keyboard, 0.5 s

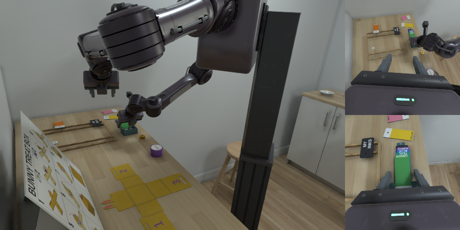R -206 530 1151, -33 74 58, 87 0 50, 63. L -239 288 885, -16 71 69, 97 0 23, 59. Base. Camera 1379, 2 38 93, 100 -5 0

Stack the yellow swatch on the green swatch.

R> a15 r41 w25 q13
